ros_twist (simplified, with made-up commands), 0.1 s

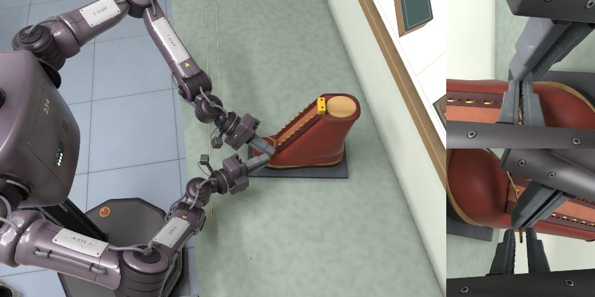R 616 44 112, 87 47 -11, 3 18 98, 12. L 633 72 112, 78 -43 -46, -49 5 -87, 3. Base. Camera 565 -500 1103, -5 51 -86, 100 -3 -8

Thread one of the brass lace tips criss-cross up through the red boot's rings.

right_twist: {linear: {x: -0.005, y: -0.013, z: 0.001}, angular: {x: 0.07, y: 0.05, z: 0.00}}
right_gripper: {position: 0.012}
left_twist: {linear: {x: 0.002, y: 0.006, z: -0.002}, angular: {x: 0.00, y: 0.00, z: 0.00}}
left_gripper: {position: 0.000}
cmd_vel: {linear: {x: 0.000, y: 0.000}, angular: {z: 0.00}}
